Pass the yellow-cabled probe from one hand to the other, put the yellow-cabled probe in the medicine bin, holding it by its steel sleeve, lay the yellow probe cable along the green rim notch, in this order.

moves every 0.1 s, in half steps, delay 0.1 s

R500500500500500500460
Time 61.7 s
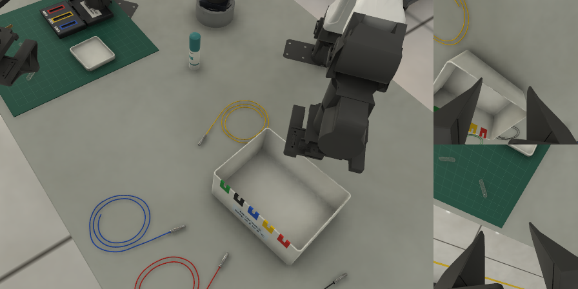C557 R415647385501600503597499475075 L558648349501600504597500475075

R512500496499500498460
R533502491497502500460
R560504484496504498475
R588506478495506496500
R604508474492508496500
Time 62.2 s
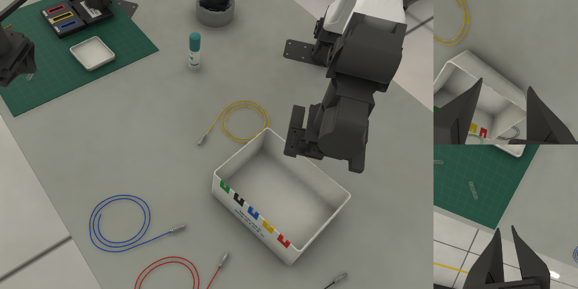C557 R422648382503600501596498473020 L558648349501600504597500475075

R610514472492510496500
R612514471493510493500
R615510468493510493500
R615510468492510496500
R617512467492510496500
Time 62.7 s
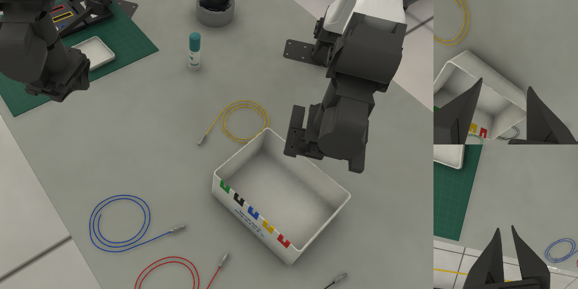C557 R452651374507600493593491465020 L558648349501600504597500475075

R614514469494508495500
R611514469492508496500
R611514469492508496500
R611516469492510496500
R609522470492510496500
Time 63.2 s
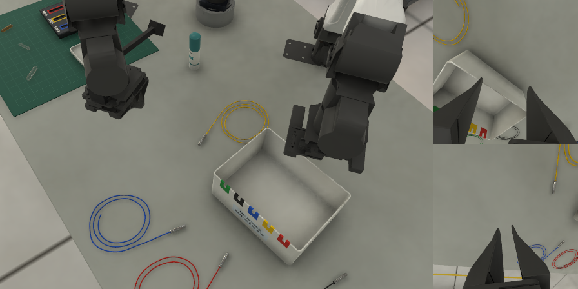C557 R480654367510599486590485458020 L558648349501600504597500475075

R602528473495508496500
R593538475495508496500
R583550474492508496500
R563554484495508496500
R541546492
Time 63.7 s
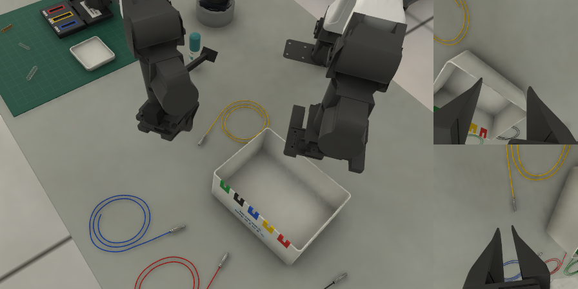C557 R500662361512597480586480453020 L558648349501600504597500475075

R522532499
R510520500501502502500
hold
hold
R501508502500500503500
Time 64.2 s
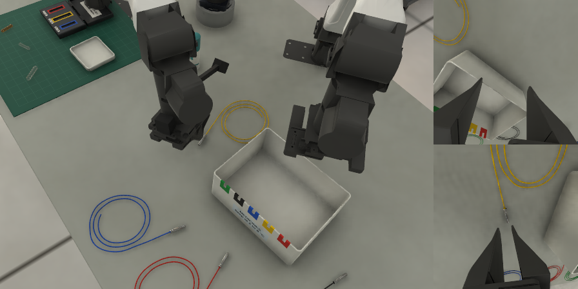C557 R504666360513597480585479452020 L558648349501600504597500475075

R504504499495500506500
R508502497490502510500
R512506496486504515500
R513512498483504517500
R510518497487502512500
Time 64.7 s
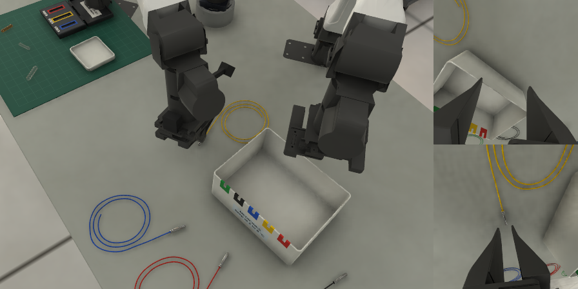C557 R505667360505596473586482452020 L558648349501600504597500475075

R503526500493502507500
R500522500
R500518500
R500516500498500501480
hold
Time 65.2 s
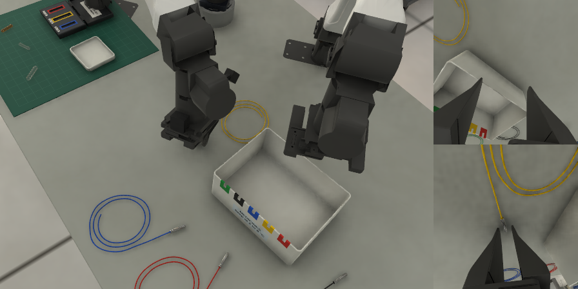C557 R505671360499595469587486452007 L558648349501600504597500475075

hold
hold
hold
hold
R504498495496502491500 L490490507500500507460
R501480492491504481500 L478480514499500516460
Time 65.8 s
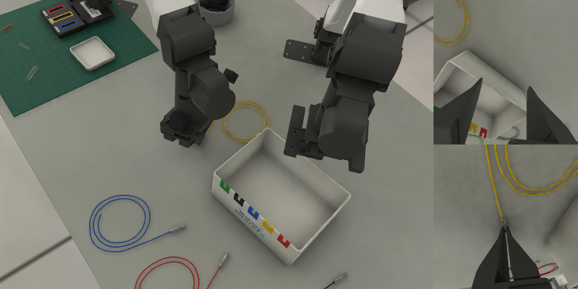C557 R505671359500595468586483452004 L557648349499600504597502474062

R502460496487504472500 L464468519496500525460
R502440496481502467500 L452460525495500534478
R503426498477502462500 L444458531494500539500
R506422501476502460500 L440464533492500540500
R504428509478502459500 L437472539493500542500
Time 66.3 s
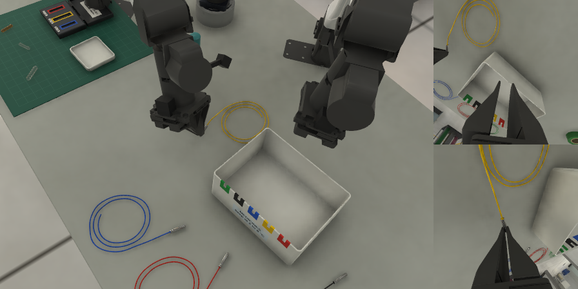C557 R506658359524586455577455455004 L546640355472596500593527474018

R503434515479502461500 L436478541495500541500
R507438520480502462500 L435484543495500541500
R508440521481502464500 L431488545493500542500
R509452519485500469500 L431490545493502542500
R505464514489500478500 L432494542494502539500
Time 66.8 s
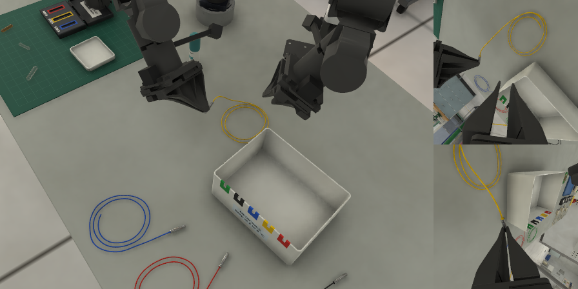C557 R508644363547567442558427464004 L530636365440580496577556471018

R503478508493500487500 L431500535494500539500
L434508528495500538500
L447512519496502532500
L464512509498502521500
L481506504498500511500
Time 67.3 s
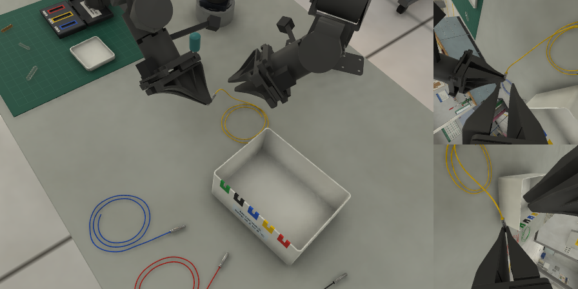C557 R508643364550563440555424466004 L516639371421561495559574469018

hold
hold
hold
L496506501502500499500
L490514500505498496500
L482524496508494494500
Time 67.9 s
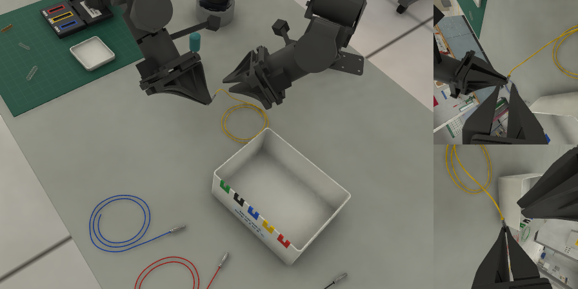C557 R508643364550563440555424466004 L514640371420560494559575469018

L477528492508494494500
L476530495506496495500
L480528500505498496500
L486520501
L490514500
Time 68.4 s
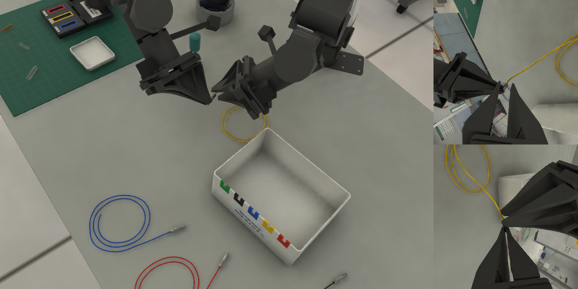C557 R508643364550563440555424466004 L510645370422563495562574475018

hold
hold
hold
L500506500500500497481
hold
hold
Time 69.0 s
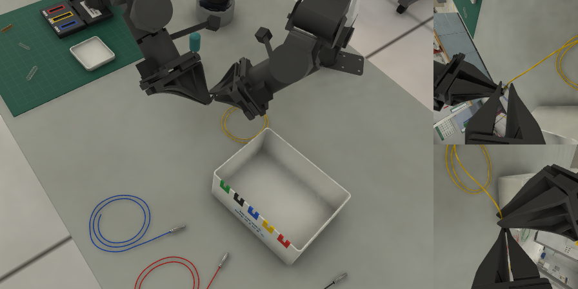C557 R508643364550563440555424466004 L509646370423563495562574474005

L499504498502498499500
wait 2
R498494501499500498518
hold
R500494500
hold
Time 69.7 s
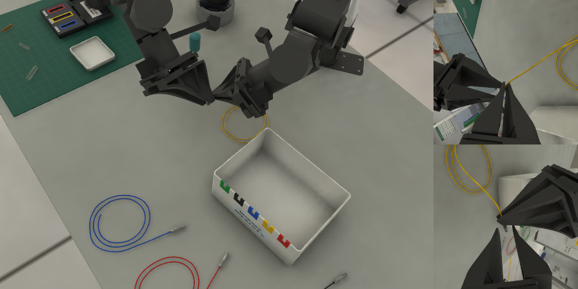C557 R508643365550563440555424466022 L509646370423563495562574474005

R496492501
R490486507
R484478519 L500504497
R470468534500500500500 L509502486498500494500
R458462551 L519498471495504489500
R446464562 L532494449488508484500
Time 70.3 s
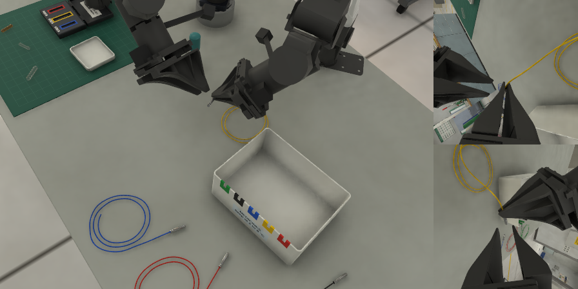C557 R503637370550562440555424466022 L511646368425566495564572473005

R443472568500500500540 L542496435484512477500
R453482558500500500540 L548500430481514474500
R466492545501498502540 L552502428482516471500
R480498524503498500529 L553504427482516471500
R491500511 L550504429482516471500
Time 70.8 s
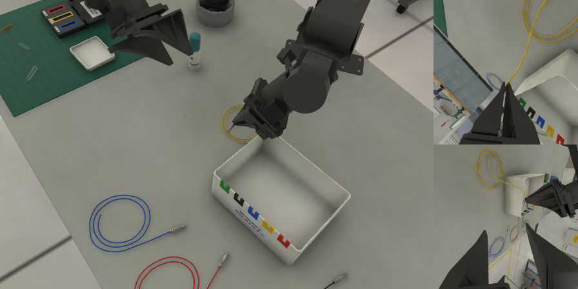C557 R493632382550563440555424466075 L522645351439579491573551455005

R496500505500500500500 L553504430480516470500
L553504430480516470500
L553510430480516470500
L548518433482516471500
L536534447482516471500
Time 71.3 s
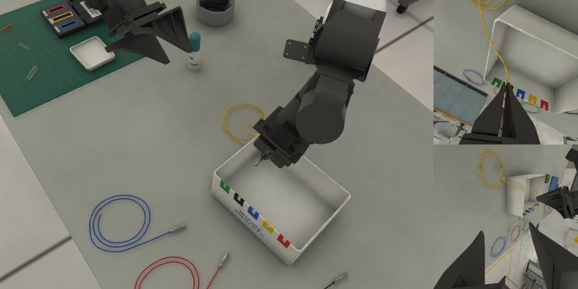C557 R493632382550563440555424466075 L534647334459590484575523438005

L525546462483516473500
L520546473485512476500
L511538485490510483500
L503524493
L500514497
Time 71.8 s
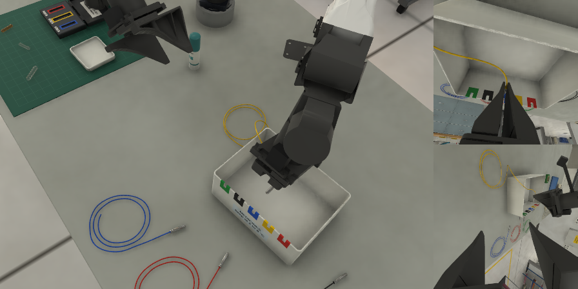C557 R493632382550563440555424466075 L538655328472593477571504430005

hold
hold
L498510501
L497520500
L497536500500502500500
L496556498501502502500
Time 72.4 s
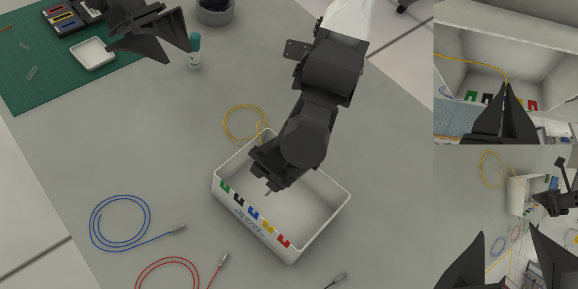C557 R493632382550563440555424466075 L538658328472593477571504429005

L498570497501502502500
L494570499
L497558502
L500540500
L497526500500502500500
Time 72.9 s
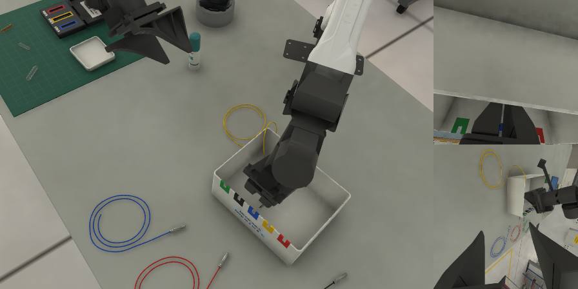C557 R493632382550563440555424466075 L537671328471593478570505429005

hold
hold
hold
L500508503502500499515
hold
hold
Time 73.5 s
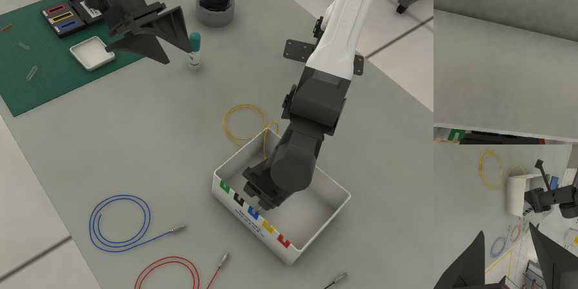C557 R493632382550563440555424466075 L537672327471593477570504429017

hold
L501498502
L501478502500500500500
L497450507
L497420512
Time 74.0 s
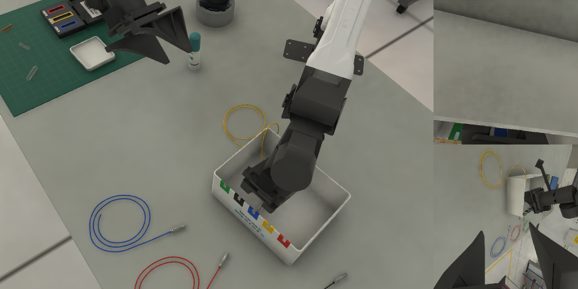C557 R493632382550563440555424466075 L538670328471593478570505429020

L499400523497500500500
L497396540499502498500
L498412558502502499500
L498434573503502498500
L502454580
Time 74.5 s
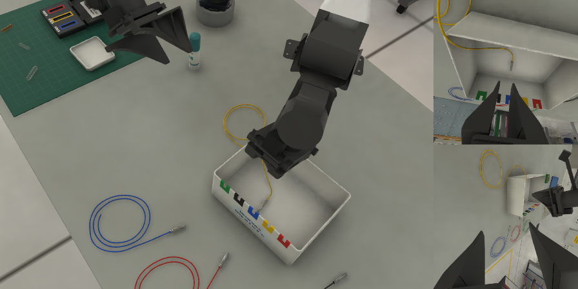C557 R493632382550563440555424466075 L537650337472594479569505428020

L502474580502500496500
L503488582502500496500
L503494582502502496500
L504496576503502498500
L503498559503500498500
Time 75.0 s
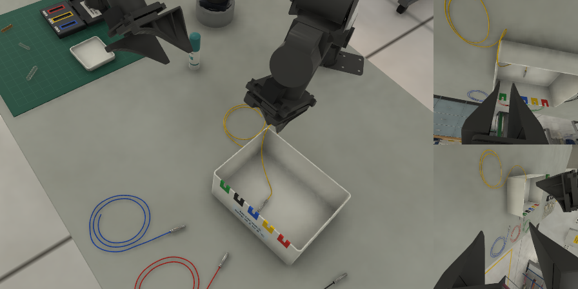C557 R493632382550563440555424466075 L537645356474594480568504427020

L503500538
L504500519
hold
hold
L502500506
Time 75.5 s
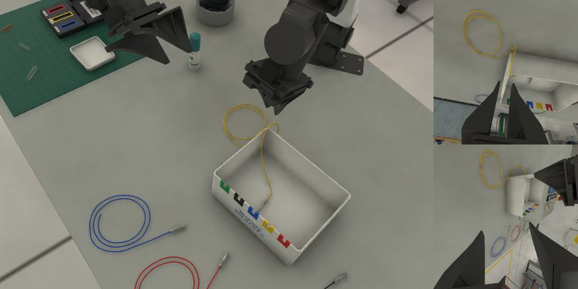C557 R493632382550563440555424466075 L537645362474595481568504427020

hold
hold
hold
hold
hold
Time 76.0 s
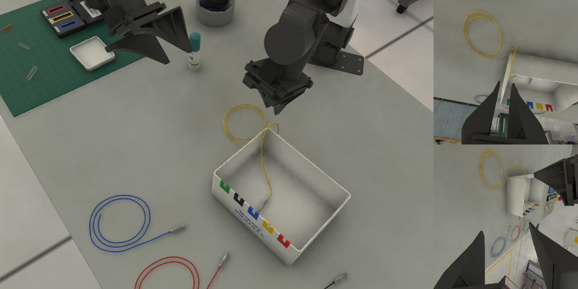C557 R493632382550563440555424466075 L537645362474595481568504427020

hold
hold
hold
hold
hold
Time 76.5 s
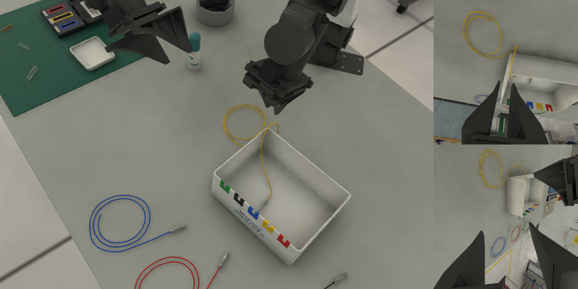C557 R493632382550563440555424466075 L537645362474595481568504427020

hold
L507500503498504501500
L510504500496510505500
L509508499492518513500
L509510499491524519500
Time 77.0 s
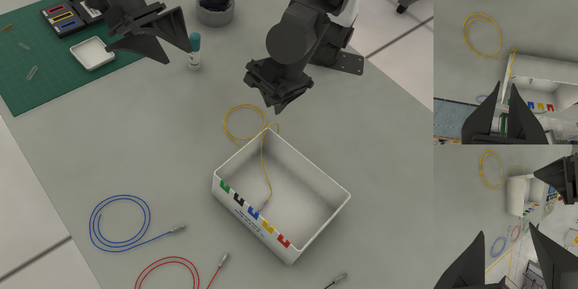C557 R493632382550563440555424466075 L538646362471594482565505424020

L510512500488528521500
L507514500488530521500
L507514503488530521500
L507514503488530521500
L508516501488530521500
